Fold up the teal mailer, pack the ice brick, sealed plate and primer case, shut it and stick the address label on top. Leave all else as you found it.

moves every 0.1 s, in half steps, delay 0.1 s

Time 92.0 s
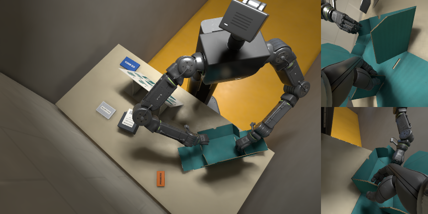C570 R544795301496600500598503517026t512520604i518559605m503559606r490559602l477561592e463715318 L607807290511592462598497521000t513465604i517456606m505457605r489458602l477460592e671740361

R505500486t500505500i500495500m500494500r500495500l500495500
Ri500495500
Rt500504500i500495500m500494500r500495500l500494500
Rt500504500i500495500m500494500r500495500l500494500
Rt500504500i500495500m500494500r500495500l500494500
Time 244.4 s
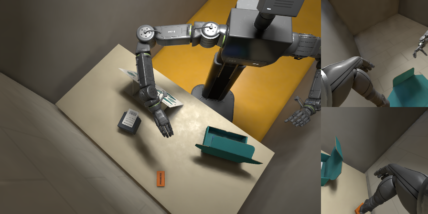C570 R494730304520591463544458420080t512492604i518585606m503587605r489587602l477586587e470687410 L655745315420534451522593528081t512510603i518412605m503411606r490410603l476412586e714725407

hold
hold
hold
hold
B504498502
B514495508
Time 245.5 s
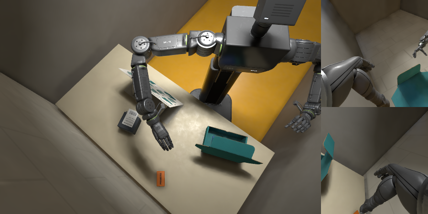C570 R493730284523590464548457424080t512492604i518585606m503587605r489587602l477586587e463688388 L653745305423534446521593530081t512510603i518412605m503411606r490410603l476412586e706725399

B555482530
B549483528
B541486523
B530489517
B517494509
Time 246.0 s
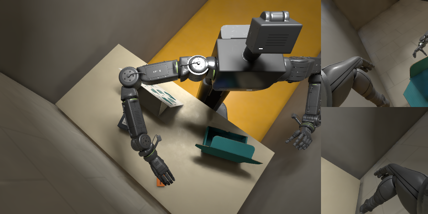C570 R493731248526591467556458429080t512492604i518585606m503587605r489587602l477586587e453688350 L650746285429535439518593532081t512510603i518412605m503411606r490410603l476412586e694725386

hold
hold
hold
R502500500
hold
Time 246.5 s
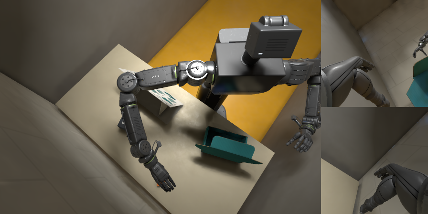C570 R494730244527590467557457430080t512492604i518585606m503587605r489587602l477586587e452687344 L650745283430534437517593532081t512510603i518412605m503411606r490410603l476412586e692725383

hold
hold
hold
hold
hold
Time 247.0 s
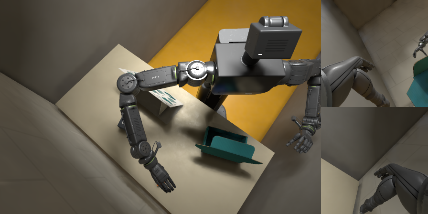C570 R494730243527591467557458430080t512492604i518585606m503587605r489587602l477586587e452688344 L650745282430534437517593532081t512510603i518412605m503411606r490410603l476412586e692725383

hold
hold
hold
R500502504 L500504504
R500516504e500518500 L500516504e500518500
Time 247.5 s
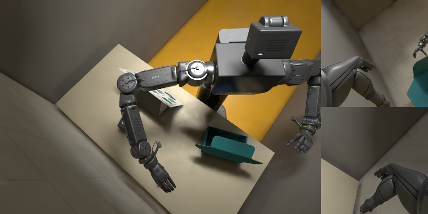C570 R494730243527591467557458430080t512492604i518585606m503587605r489587602l477586587e452688344 L650745282430534437517593532081t512510603i518412605m503411606r490410603l476412586e692725383

R500534504e500536500 L500534502e500536500
R500552502e500552500 L500552502e500552500
R500564502e500556498 L500564502e498560498
R500562502e500556498 L502564502e498558498
R500558502e500554498 L500558502e498556498
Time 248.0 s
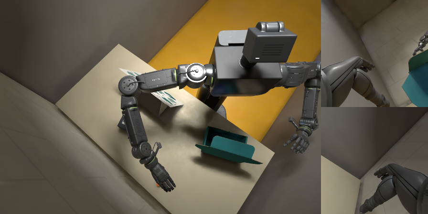C570 R494738243527591467557458430080t512492604i518585606m503587605r489587602l477586587e452695344 L650753282430534437517593532081t512510603i518412605m503411606r490410603l476412586e692733383

R502548502e500552500 L500550502e500550500
R502544502e500550500 L500544502e502548502
R502532502e500546502 L502532502e504540504
hold
hold
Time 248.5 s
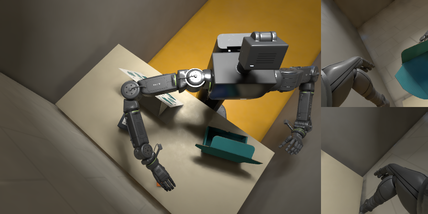C570 R494749243527591467557458430080t512492604i518585606m503587605r489587602l477586587e452706343 L650764282430534437517593532081t512510603i518412605m503411606r490410603l476412586e692744383

L500500502
hold
hold
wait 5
R492518502498488508500
R486538502498474516500
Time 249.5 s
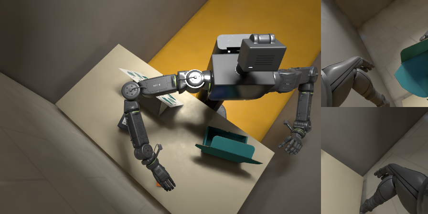C570 R494750243527591467557458430080t512492604i518585606m503587605r489587602l477586587e452707344 L650765282430534437517593532081t512510603i518412605m503411606r490410603l476412586e692745383

R482552502499464522500
R482556502499460524500 L500500502
R480556502499460524500
R480558504497460524500
R480558502497460524500
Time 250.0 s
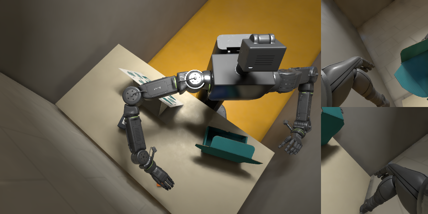C570 R491759243522593471575465444080t512492604i518585606m503587605r489587602l477586587e453709338 L650765282430534437517593532081t512510603i518412605m503411606r490410603l476412586e692745383

R480558502497460524500
R480558502499460524500
R480558502499460524500
R480558504499460526500e519510454
R482556502499462526500
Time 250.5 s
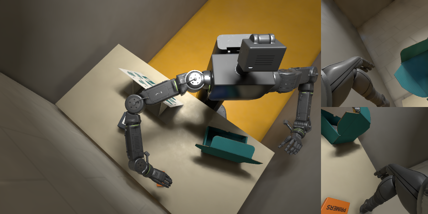C570 R486771244514596475593479470080t512492604i518585606m503587605r489587602l477586587e456713329 L650765282430534437517593532081t512510603i518412605m503411606r490410603l476412586e692745383

R482558502499462524500
R484566502499466522500
R488586502498476516500
R492602502
R498580504
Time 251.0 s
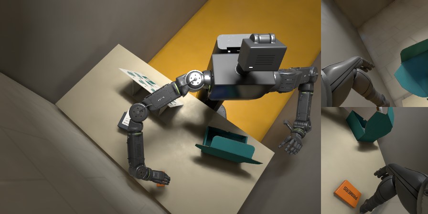C570 R482785244504597476600495497080t512492604i518585606m503587605r489587602l477586587e460717320 L650765282430534437517593532081t512510603i518412605m503411606r490410603l476412586e692745383

R500544504
hold
hold
R500498502
hold
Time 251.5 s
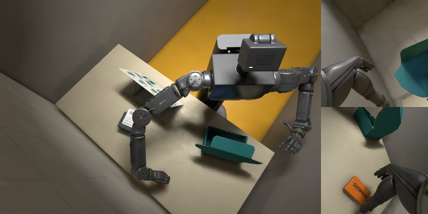C570 R481797244503597476600497500080t512492604i518585606m503587605r489587602l477586587e463722317 L650765282430534437517593532081t512510603i518412605m503411606r490410603l476412586e692745383

hold
R498536498
R496570494
R496588496
R498578496
R500550502
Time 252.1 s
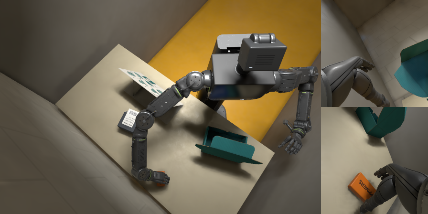C570 R481804244503597476600497500080t512492604i518585606m503587605r489587602l477586587e467728314 L650765282430534437517593532081t512510603i518412605m503411606r490410603l476412586e692745383

hold
hold
Rt500504501i500500499m500496501r500497500l500498501
Rt500510501i500494500m500491501r500491500l500494503
Rt500513500i500491499m500488500r500487500l500491504
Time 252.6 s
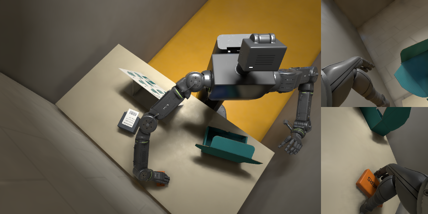C570 R481812243503597476600497500080t512493604i518584606m503586605r489587602l477585587e470732312 L650765282430534437517593532081t512510603i518412605m503411606r490410603l476412586e692745383

Rt500511500i500494499m500489500r500487500l500492503
Rt501510499m500489499r500488500l500490502
Rt501511500i500494499m500488500r500488500l500489501
Rt501512500i500489500m500490500r500495500l500494500
Rt501506500i500489500m500495500r500495500l500495500
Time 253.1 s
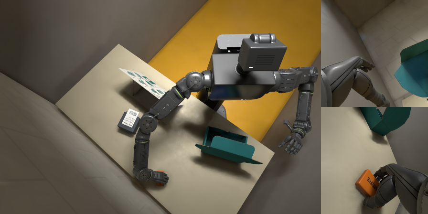C570 R481812243502597476600498500052t512507604i517575605m503569605r489568602l477571592e470732312 L650765282430534437517593532081t512510603i518412605m503411606r490410603l476412586e692745383

Rt501509500i500499500m500498499r500499500l500499500
Rt502526495i500494499m500493498r501496500
Rt504542487i500486498m501488497r501494499
Rt505545483i500482497m501486496r501493499
Rt504546482i500478495m501482495l500498500
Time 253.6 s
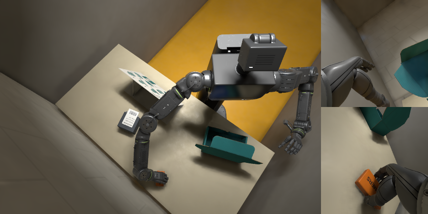C570 R481812243502597476600498500044t513511604i517568605m503567605r489567602l477567592e470732312 L650765282430534437517593532081t512510603i518412605m503411606r490410603l476412586e692745383

Rm500481495l500496500
Rt503544483
Rt503540485i500481496m501483495
Rt502536489i500484498m501485496r500493499
Rt501531491i500487498m501487497r500494499
Rt500528493i500488499
Rt500526494i500489499r501495499
Rt499525494i500490499m500488497
Rt499526494i500489499
Rt500530492i500487498m500486496
Rt501535490i500484498m501485496r500494499
Rt501538488i500483497m501484496
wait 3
Rt501536489i500484497m501485496
hold
Rt500535490i500485498
hold
Rt500534490i500486498m500486496
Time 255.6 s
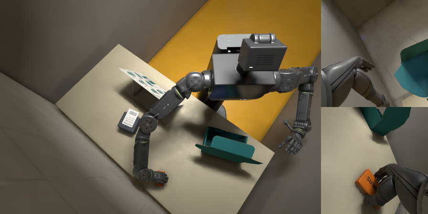C570 R481812243502597476600498500044t513511604i518568605m504567606r489566602l477563592e470732312 L650765282430534437517593532081t512510603i518412605m503411606r490410603l476412586e692745383

hold
Rt500533491
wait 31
Rt499533491i500487498r501494499
hold
hold
hold
hold
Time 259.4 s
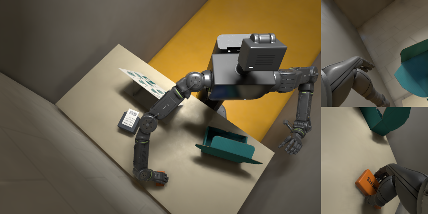C570 R481812243503597476600497500044t511511604i518568605m503567605r490567602l477563592e470732312 L650765282430534437517593532081t512510603i518412605m503411606r490410603l476412586e692745383

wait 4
R500460500
R500416500
R500380500498508500500
R504372502500518500500
R516372496500528498500e457432543
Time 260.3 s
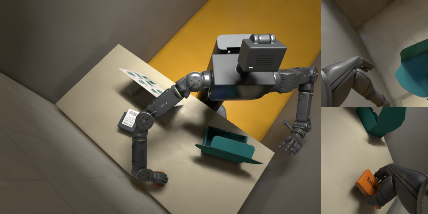C570 R481804243502597476600498500044t511511604i518568605m503567605r490567602l477563592e465726316 L650765282430534437517593532081t512510603i518412605m503411606r490410603l476412586e692745383

R532376485500530498500
R549386477500530498500t501533491r500494499
R563394470500530498500
R571398466500530498500
R573398464500530498500t501529493i500489499r500495499
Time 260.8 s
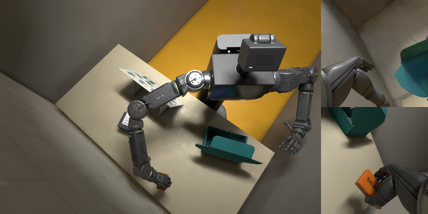C570 R487777240497597476598498478044t511511604i518568605m503567605r489567602l477563592e458713323 L650765282430534437517593532081t512510603i518412605m503411606r490410603l476412586e692745383

R573398464500530500500t501526494i500491499m501487497e507460478
R573398464500530500500t501528494i500490499e511458474
R573398464500530498500t501526495i500491499e517454470
R569404466498530498500t501530493i499489499
R549430477t502533491i499487498m500486496
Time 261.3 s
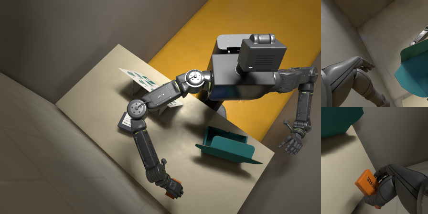C570 R502755231492597477590498457044t511510604i518568605m504567606r489567602l477563592e460705319 L650765282430534437517593532081t512510603i518412605m503411606r490410603l476412586e692745383

Rt502536490i499485498m500485496r501494500
Rt502534491i500487498
Rt501529494i500490499m500487497r500495500
Rr500495499
R500500502500502500500t501528494
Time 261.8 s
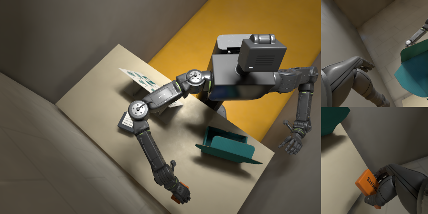C570 R509747228490597477586497449044t511510604i517568605m504567606r490567602l477563592e462701316 L650765282430534437517593532081t512510603i518412605m503411606r490410603l476412586e692745383

hold
hold
hold
Rt501529493i500489499
B496502498
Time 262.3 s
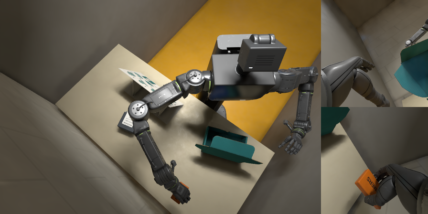C570 R509747228490597477586497449044t512510605i517568605m503567606r489567602l477563592e462701316 L650765282430534437517593532081t512510603i518412605m503411606r490410603l476412586e692745383

B488506492
R500496506t501530492m501486496 B477512485
B466519478
B456524472
B449528466
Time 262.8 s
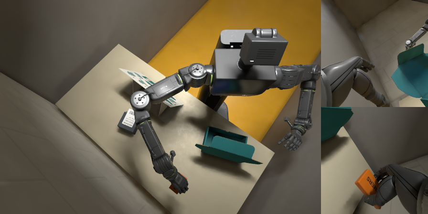C570 R507747242489597478583497445044t512511604i517568606m504567606r489567602l477563592e464701329 L651765289427534441519593531081t512510603i518412605m503411606r490410603l476412586e697745388

B444531463
B441533461
B441533461
B443532462
B447530465
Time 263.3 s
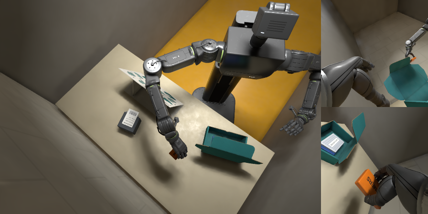C570 R508747278486597479576497435044t512511604i518568606m504567606r489567602l477563592e477701372 L657765308420534450522593528081t512510603i518412605m503411606r490410603l476412586e715745400

B453526470
Rt501529493 B462521475
B472515481
B482509488
hold
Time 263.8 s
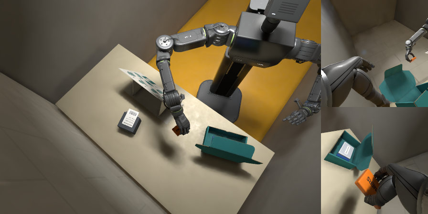C570 R513746310484597481568497427044t512510604i518568606m504567606r489567602l477563592e491701404 L664765323415534459525593526081t512510603i518412605m503411606r490410603l476412586e731745407

hold
hold
hold
hold
hold
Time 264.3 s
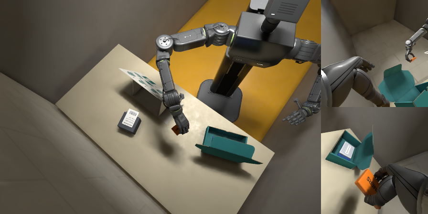C570 R512747310484597481568497427044t512510604i518568606m504567606r489567602l477563592e492701407 L663765322415534459525593526081t512510603i518412605m503411606r490410603l476412586e732745408

hold
hold
hold
hold
hold
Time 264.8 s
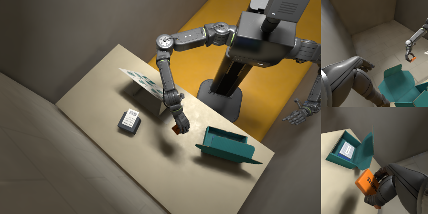C570 R512747310484597481568497427044t512510604i518568606m504567606r489567602l477563592e492701407 L664765323415534459525593526081t512510603i518412605m503411606r490410603l476412586e732745408

hold
hold
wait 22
R526528517
R553556529
R576580541
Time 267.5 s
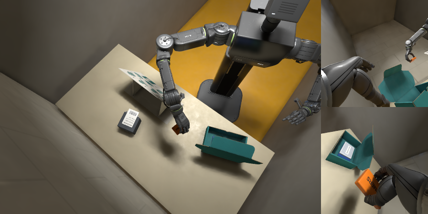C570 R513748311484597481568497427044t512510604i518568606m504567606r489567602l477563592e492702407 L664765323415534459525593526081t512510603i518412605m503411606r490410603l476412586e732745408

R583584543t501532492i500487498
R589582537t501536489i500485497m500485495r501494499
R596574524t502539487i500483497m500483495
R604562505m500484495e515516449
R612550490i499484497e524516430
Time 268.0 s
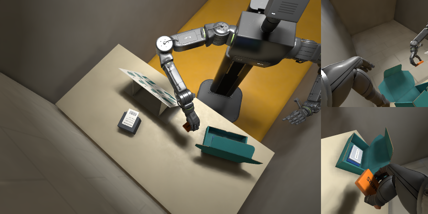C570 R530765318484597481568497427044t512511604i518567605m504567605r490567602l477563592e491706408 L664765323415534459525593526081t512510603i518412605m503411606r490410603l476412586e732745408

R619542477t502537488
R619536471t501536489i500486498
R618534469t501534490m500485495
R618532467t501532491i500487498m500486496r500495500
R616534468t501531492i500488499
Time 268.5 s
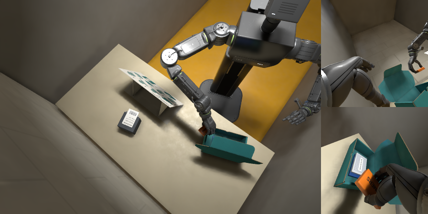C570 R555775313484597482568498427044t512511604i518568605m503567605r490567602l477563592e498711391 L664765323415534459525593526081t512510603i518412605m503411606r490410603l476412586e732745408

R614532464t500530492e568536416
R604532451i500489499e575530418
R588532433
R561544422500500500500t500531492i500488498
R537554425t501532491i500487498m501486496
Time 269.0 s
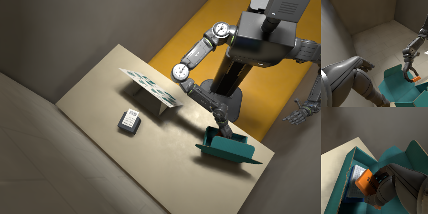C570 R578782303484597482568498427044t512510604i518568606m503567605r489567602l477563592e513718373 L664765323415534459525593526081t512510603i518412605m503411606r490410603l476412586e732745408

R515546449
R502524474
R496506493
Rt500529493i500489498m500487496
Rt499523495i500493499m500488497
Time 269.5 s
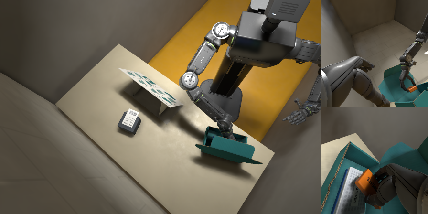C570 R583790293484597482568498427044t512510604i518568605m503567605r490567602l477563592e522723366 L664765323415534459525593526081t512510603i518412605m503411606r490410603l476412586e732745408

hold
Rt499524495
Rt499526495i500491499
R497498503t500529494i500490499m501487497
Rt501532492i500488499m501486496r501494499
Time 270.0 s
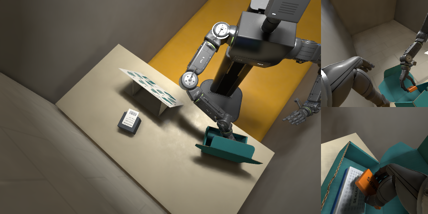C570 R582790293484597482568498427044t512510604i518568605m503567605r490566602l477563592e522723366 L664765323415534459525593526081t512510603i518412605m503411606r490410603l476412586e732745408

Rt502537489i500485498m501485496
Rt502540486i499483497m500484495r500493499
Rt502539487i499484497
Rt501530492i499489498m500486496r500495499
Rt500529493i500489499r501494499
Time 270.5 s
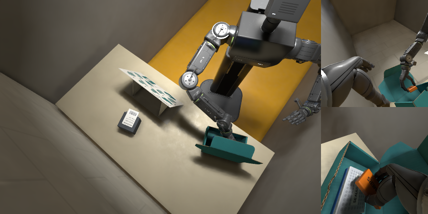C570 R582790293484597482568498427044t512511604i517568605m503567605r489566602l477563592e522723367 L664765323415534459525593526081t512510603i518412605m503411606r490410603l476412586e732745408

Rt500528494i500490499m501487497r501495499
Rt500527494
Rt500526494i500491499
hold
Rt500527494
Rt500529493i500489499
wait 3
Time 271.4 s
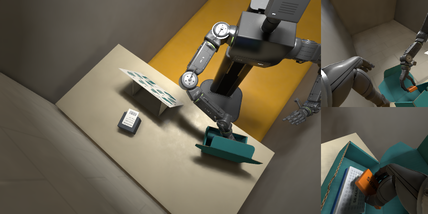C570 R582790293484597482568498427044t512510604i517568605m503567605r490567602l477563592e522723367 L664765323415534459525593526081t512510603i518412605m503411606r490410603l476412586e732745408

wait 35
R500528506
R501556510
R504568511t501529493m500486496r500495499
R503558510
R500542506t502531492i500488498
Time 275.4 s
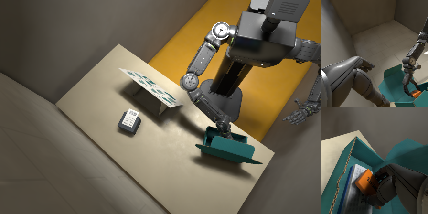C570 R583798294484597482568498427044t512510604i517568605m503567605r490567602l477563592e523728367 L664765323415534459525593526081t512510603i518412605m503411606r490410603l476412586e732745408

R499530504t501522496i500492499m501490497r500497500
R499518504t500508500i500497500m500496500r500499500
Rt499500500i500501500m500501500r500501500l500501500
R499502503t499499500i500501500m500501500r500502500l500502500
Rt500499500i500502500m500502500r500502500l500503500
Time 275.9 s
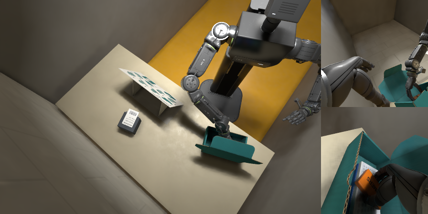C570 R583804294484597482568498427046t512509605i517568605m503567606r489567602l477563592e525732368 L664765323415534459525593526081t512510603i518412605m503411606r490410603l476412586e732745408

Rt500498500i500503500m500502500r500503500l500503500
Rt500494499i500506500m500506500r500506500l500507500
Rt500489500i500513500m500510500r500510500l500512499
Rt501487499i500515499m500510500r500510500l500512498
Rt501494500i500513499m500506500
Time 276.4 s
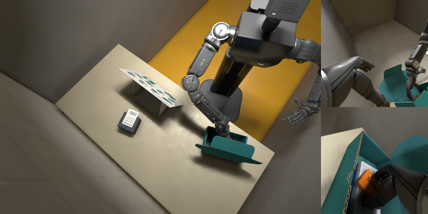C570 R583804294484597482568498427064t512500604i517579606m503576606r489576602l477575591e525732368 L664765323415534459525593526081t512510603i518412605m503411606r490410603l476412586e732745408

Rt501500500i500501500l500504498
Ri500494501
hold
Rt500501500
Rt500501500
hold
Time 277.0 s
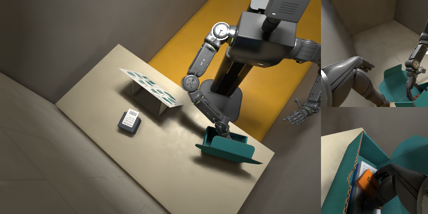C570 R583804294484597482568498427069t513498604i517580606m503580606r489580602l477578590e525732368 L664765323415534459525593526081t512510603i518412605m503411606r490410603l476412586e732745408

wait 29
R501454510e485470498 L487498479512498492500t500497501i500501500m500501499r500501500l500501500
R498410521497500499500t500497500i500503499m500503499r500503500l499505498e466448504 L475496453526496483500t500488502i500507501m500506500r500507500l500505503
R477388539492500500500m500504499r500504500 L466494433535496478500t500483502i500511501m500512500r500512500l500508504
R448400554485502500500m500503500r500503500 L463494430538494475500i500508499m500512500
R416430566478502503500t500494499i500506499m500507500r500506500l500506497 L463494428540494475500t500490500m500512500r500510499l500507503
R394454571471504503500t500498500i500502500m500501500r500501500l500502499 L461494429540494473500t500497500i500505499m500511500r500510499l500508502
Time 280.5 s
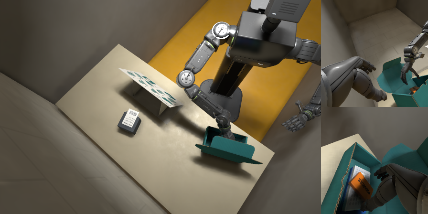C570 R580789299483596478568495427075t513496604i517583605m503583605r489584602l476583589e516724372 L660766313420549465534584542061t512496605i518424607m503421605r490420603l476419589e736740398

R382476573468504504500t500494499i500506499m500506500r500506500l500505497 L460494427540494473500t500496499m500505500r500510500l500510502
R381488569468504504500t500499500i500500501m501500500r500501500l500501500 L461496428538494475500i500505500m500505500r500505500
R399502553473504502500t500497499i500503499m500504500r500504500l500503498 L470496438533494479500i500504500r500503500l500503500
R419510536480502502500m500502500 L481496452526494481500t500497500i500502500
R437516520484502501500m500502500 L488496462520496485500t501487499i500506500m500504499
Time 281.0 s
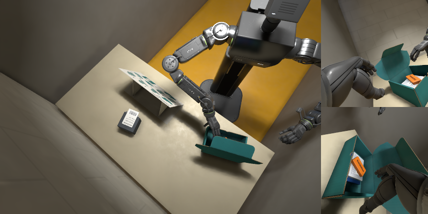C570 R557783312481589458566480428080t513490603i517588605m503588605r489589602l476587586e498725397 L651766299432570480545562564046t513490604i518430605m503431605r490431602l477430592e737725374

R444518515485502500500t500502501i501500500m500498500r501498500l500499501 L489496466517496488500t500500501i500502500m500501500
R451514509487508492500t500501500i500502499m500499500r501499500l500499501 L489496466516490497500t500502500
R458506505491514478500t500502501i500501500m500497500r500497500l500498502 L487498464518482511500m500498500
R465496501495520464500i500502499m500499500r500499500l500499501 L485500465519476521500t500503500i500499500m500499500
R470490497498522459500t500501501i500501500m500498500r500498500l500499501e497514530 L484502463519472528500
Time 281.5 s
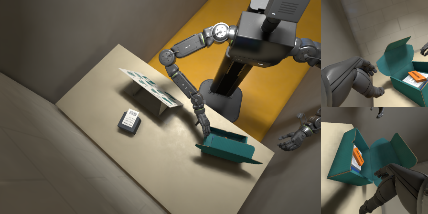C570 R545786315482585450562470427080t513491603i517585605m503588605r490589602l476587586e495729409 L648766291436576487544550575042t513488604i518433605m504433605r490432602l477430592e735719364

R471484494497524457500i500501500e498512528 L484502463520470529500
R472482492497524457500i500499500r500500499 L484502463520470531500
R472478492497524457500t500503501i500497501r500499500l500499500 L484502463520470531500
R472478492497524457500t500508502i500495501m500498500r500498500l500499501 L484502463520470529500
R472478492497524457500t500503501i500502499m500499500 L482502464520470529500
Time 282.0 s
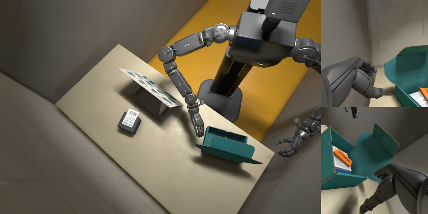C570 R540783313499587450540455420080t513492604i517585606m503587605r490587602l477586587e495732415 L645766283425564484520545587044t513489605i518433605m503432605r490432602l477430592e731731363

R472478492497524457500t500508501i500499500m500497500r500498500l500499501 L482504464520470529500
R472478492495524458500t500498499i500502499m500499500l500502499 L480502464518470532500e462566499
R472478492495524458500t500504501i500497501m500498501r500498500l500498501 L481502466518470532500
R473480494497524457500t500496499i500500499m500499500 L478502469518470530500
R473478494497522457500t500504500i500498500m500498500r500498500l500497502 L475502472520470529500
